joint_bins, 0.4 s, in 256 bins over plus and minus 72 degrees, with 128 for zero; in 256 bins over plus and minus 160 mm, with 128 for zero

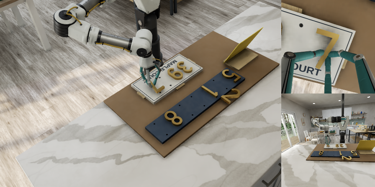R joints 102 78 -122 121 -101 69 -32, 360 -321 63, 5 1 -100, -25 -97 -3, 6, tips 0 -17 199, 5 2 198, -5 2 198. Torso joints 499. Base. Camera 1265 -1029 1177, -57 40 -71, 65 75 -10

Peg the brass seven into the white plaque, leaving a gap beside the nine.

126 129 127 128 126 124 128 6 128 128 128 128 128 128 128 128 128 128 128 128 128
